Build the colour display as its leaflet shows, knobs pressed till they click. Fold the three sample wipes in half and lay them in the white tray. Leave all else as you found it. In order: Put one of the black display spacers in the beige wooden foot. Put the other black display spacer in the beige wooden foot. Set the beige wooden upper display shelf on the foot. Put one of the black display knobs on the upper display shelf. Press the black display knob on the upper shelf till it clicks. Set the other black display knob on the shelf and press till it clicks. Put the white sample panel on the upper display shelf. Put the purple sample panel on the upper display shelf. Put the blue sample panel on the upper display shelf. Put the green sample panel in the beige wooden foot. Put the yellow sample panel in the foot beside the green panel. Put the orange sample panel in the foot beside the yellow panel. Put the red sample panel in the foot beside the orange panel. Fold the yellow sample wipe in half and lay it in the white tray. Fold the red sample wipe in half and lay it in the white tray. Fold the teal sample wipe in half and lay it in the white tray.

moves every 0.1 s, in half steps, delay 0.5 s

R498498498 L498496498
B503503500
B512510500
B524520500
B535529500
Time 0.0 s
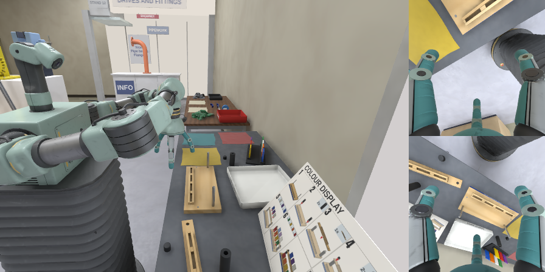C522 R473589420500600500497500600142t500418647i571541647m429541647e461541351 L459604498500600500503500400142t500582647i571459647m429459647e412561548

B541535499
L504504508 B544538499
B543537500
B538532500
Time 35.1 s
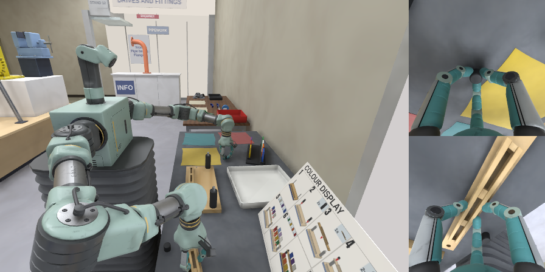C522 R492649358500600500402500481028t500473647i516510645m483510645e448568307 L539653537500600500453500412015t500514645i514492646m486492645e471582551

Lt501473482i459522458
Lt501473482
Rt500510496m500495499 Lt501473482
R498490500t500511496i500494499m501494499e506490504 L498494500t501473483e504502494
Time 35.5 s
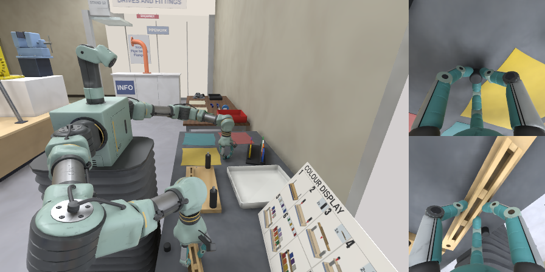C522 R492645358500600500402500481028t500473647i516510646m482510645e448566307 L539653537500600500453500412015t500514645i514492646m486491645e471582551

R498474500 L498486500t501473483
R498450502i500493499 L498476500t501473483
R498422502 L498466500t501473483
R498404502 L496458500t501473483
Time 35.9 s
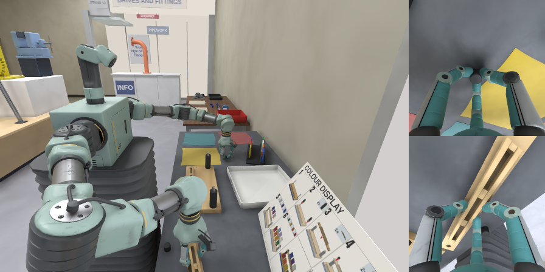C522 R492645358500600500402500481029t500473647i516510645m482510645e448566307 L539653537500600500453500412015t500514645i514492646m486491645e471582551

R500392506t500510497i501495499m500495499 L496452500t501473483
R501394520t500509497m499495499 L496450500t501473483m537517470
R505402540i501496499m499496499 L498450500t501473483
R508418562 L498452500t501473483
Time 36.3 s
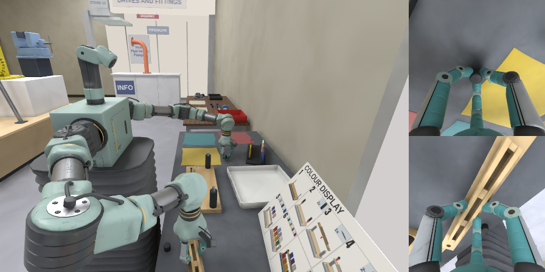C522 R492640358500600500402500481028t500473647i516510646m483510645e447564306 L540651537500600500453500412015t500514645i514492646m486491645e471582551

R512440582500502502500 L498452500t501473483
R515460596500504500500t500510496i500494499m500495499 L498450500t501473483
R515478604500506502500t500511496m501494499e586478566 L496450500t501473483
R517488609502506500500i500493499e586484572 L496450500t501473483
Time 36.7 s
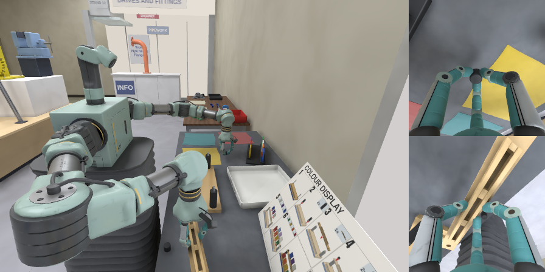C522 R493625360500600500402500481029t500472647i516510645m482510645e446558306 L539644536500600500453500412015t500514645i514492646m486491645e470578552

R517494609502506500500t500512496m501493499 L494450500t502473483
R517496609t500511496m501494499 L494450498t502473483
R517496609500504500500i500494499m500494499 L490452494t502473483
R515498608500504500500t500510497i501495499m499495499 L488452490t502473483i459523457
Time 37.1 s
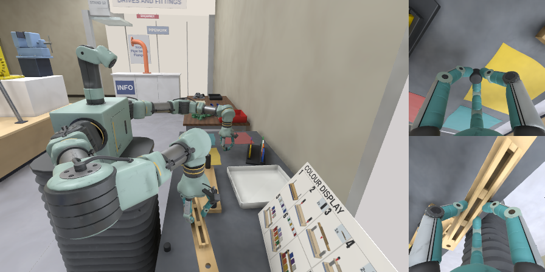C522 R495615374500600500401500483028t500473647i516510645m482510645e458552314 L540636536500600500453500412015t500514645i514492646m486491645e470572553

R515496608500506500500t500509497i501496499m499496499 L484454488t502473483
R515496608t500508497 L482456484t502473483
R515496608502506498500 L479458481t502473483
R517496609t500509496 L475462477t502473483m537516470
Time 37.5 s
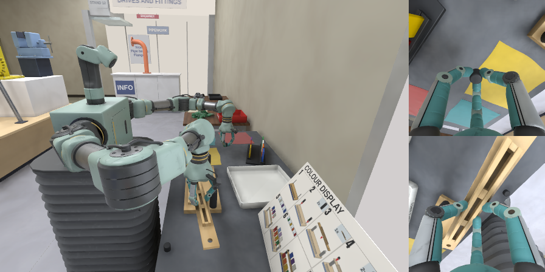C522 R498615389500600500401500485028t500473647i516510646m483510646e468550323 L539629536500600500453500412015t500514645i514492646m486491645e470569554

R517498609502504498500t500511496i500494499m501494499 L473466475t502473483
R517498609500504500500t500513495i499493498m502493498 L469472473t502473483
R517498609500504500500t500515494i497492497m503492497 L469476471t502473483
R517496607500506500500t500513496i498492498 L467480469t502474483
